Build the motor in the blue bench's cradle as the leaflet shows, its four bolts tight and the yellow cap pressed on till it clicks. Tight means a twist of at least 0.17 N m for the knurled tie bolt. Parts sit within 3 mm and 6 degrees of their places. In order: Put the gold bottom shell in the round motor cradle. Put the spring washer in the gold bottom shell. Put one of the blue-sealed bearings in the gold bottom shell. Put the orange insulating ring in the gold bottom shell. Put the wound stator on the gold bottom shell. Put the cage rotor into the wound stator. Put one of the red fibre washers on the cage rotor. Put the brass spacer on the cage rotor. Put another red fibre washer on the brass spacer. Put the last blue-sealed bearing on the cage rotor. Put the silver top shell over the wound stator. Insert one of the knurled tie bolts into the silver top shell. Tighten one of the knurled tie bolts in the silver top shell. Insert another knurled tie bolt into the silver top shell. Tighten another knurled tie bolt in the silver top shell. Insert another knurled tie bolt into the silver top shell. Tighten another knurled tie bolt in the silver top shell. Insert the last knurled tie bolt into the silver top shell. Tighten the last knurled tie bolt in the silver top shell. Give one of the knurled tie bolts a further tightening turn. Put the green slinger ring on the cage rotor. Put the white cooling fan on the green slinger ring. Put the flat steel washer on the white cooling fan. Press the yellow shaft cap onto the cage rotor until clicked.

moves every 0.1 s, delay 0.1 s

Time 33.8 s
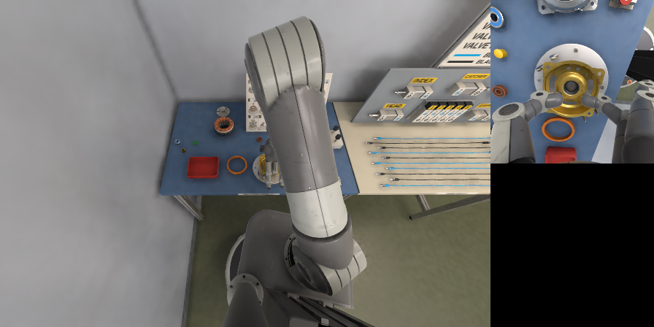C562 R532701359500600500509500400029t500473658i530619662m500525660r470622659e515545315

R500500500i500505496r500502498
hold
Ri500502498
Ri500502498
hold
R500500500500499500500t500499500i500503497m500501500
R500497500500495500500
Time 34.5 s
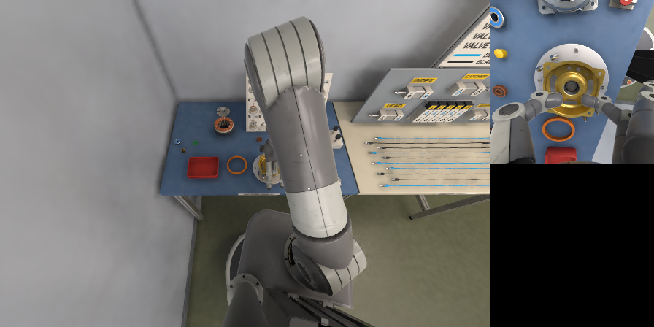C562 R532701359500600500509500400029t500473658i530622659m500525660r470624657e515545315

R499495500500492501500m500501500
R499495500500489501500t500499500
R499497501500487500500
R498498501500486500500
R497498501500484501500
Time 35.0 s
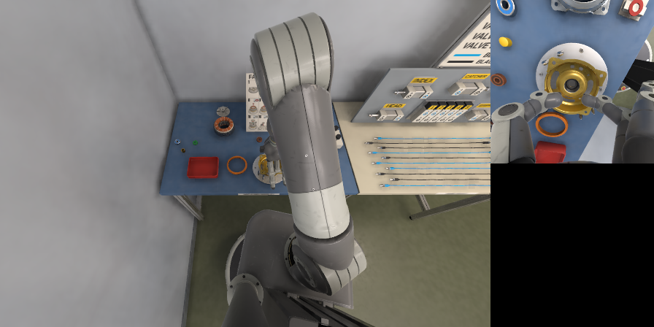C562 R532700359499600500525500403031t500472658i530622659m500526660r470625657e517544314

R496497501500481501500
R496497502500478501500
R494498502499475501500
R492498503499473500500
R491497503499473500500
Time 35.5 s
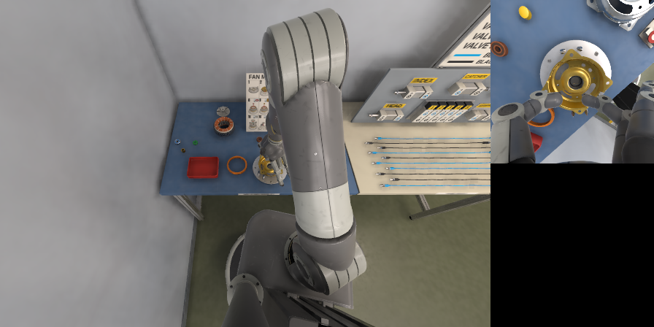C562 R529698360498600499561500420031t500472658i530622659m500526660r470625657e521542314

R490497503499473501500
R490498504500472501500
R489499504500472501500
R487499504499473501500
R487499504499473500500
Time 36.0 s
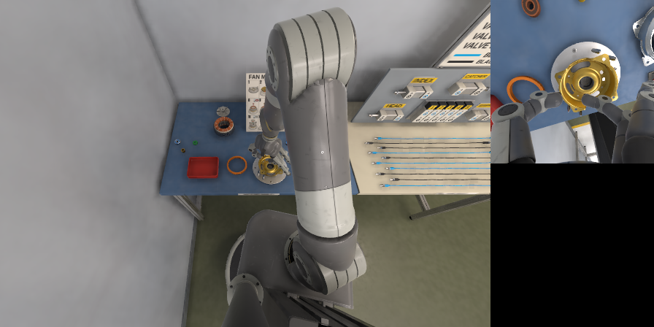C562 R524697362499600497593500463031t500472658i530622659m500526660r470625657e523542314

R487499505499472500500
R486498505499472500500e504502504
R486499504499473500500e503502504
R485499505499473500500
R484499505499472500500
